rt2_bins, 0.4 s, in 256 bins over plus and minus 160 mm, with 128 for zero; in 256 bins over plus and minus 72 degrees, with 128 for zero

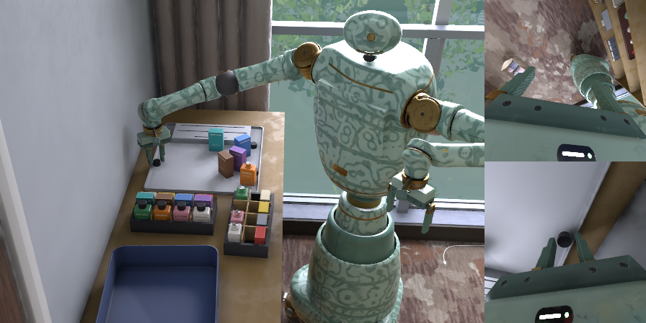R 507 -569 28, -1 0 -100, 98 -22 -1, 36. L 284 358 217, 0 0 -100, 0 -100 0, 110. Base. Camera 1517 1092 1352, -53 -62 -57, -76 65 0

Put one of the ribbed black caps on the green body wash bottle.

0 128 128 127 128 128 128 204 128 128 128 128 128 128 0 128 128 128
